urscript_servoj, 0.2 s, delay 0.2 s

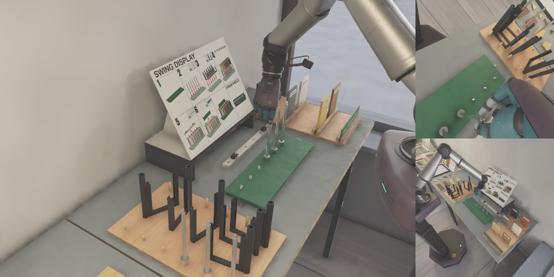R joints 34 51 -18 83 31 65 -150, 412 -335 175, -3 -31 -95, 10 94 -31, 1, tips 14 35 125, 16 59 126, 7 44 75, -10 40 66, -21 39 60. Torso joints 830. Base. Camera 393 773 773, 17 -83 -53, -98 -21 1
servoj([0.6011, 0.8857, -0.3195, 1.4526, 0.5467, 1.1283, -2.6124])
rq_move(251)
set_thumb([0.014, 0.035, 0.125])
set_index([0.016, 0.059, 0.126])
set_middle([0.007, 0.044, 0.075])
set_ring([-0.010, 0.040, 0.066])
set_little([-0.021, 0.039, 0.060])
set_torso([0.830])
set_base([0.000, 0.000, 0.0000])

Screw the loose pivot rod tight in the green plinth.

servoj([0.5457, 0.8370, -0.4409, 1.6034, 0.8901, 0.8673, -1.9056])
rq_move(254)
set_thumb([0.016, 0.050, 0.119])
set_index([0.018, 0.043, 0.119])
set_middle([0.007, 0.044, 0.070])
set_ring([-0.010, 0.040, 0.061])
set_little([-0.020, 0.039, 0.056])
set_base([0.000, 0.000, -0.0001])
